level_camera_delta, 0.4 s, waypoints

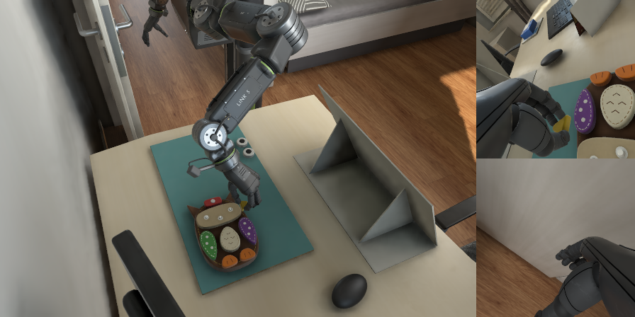R -383 883 1570, 27 96 8, -90 28 -34, 81, tips 13 -10 103, 18 89 104, 3 90 105, -11 90 102, -24 88 86. L 15 726 512, 0 100 -1, -86 0 51, 13, tips 12 -26 103, 19 -52 105, 5 -53 105, -8 -35 47, -18 -35 43. Base. Camera 1571, 0 74 67, 100 0 0

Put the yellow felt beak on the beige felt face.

R500500500 L458500492500454498487t501490497i499505498m501504498r500500500l500500500
